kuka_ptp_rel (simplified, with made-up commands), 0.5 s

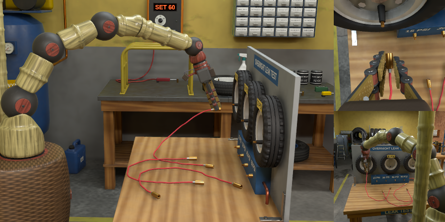R joints -10 30 29 49 -14 53 38, 855 88 203, 35 -14 -93, -37 -93 0, 15. Torso joints 74. Camera 18 -1687 657, 32 92 -24, 95 -32 1

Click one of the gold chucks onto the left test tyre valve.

PTP_REL {A1 1.16, A2 7.29, A3 -6.09, A4 -7.34, A5 2.76, A6 6.96, A7 -5.18}
GRIP(0.0)
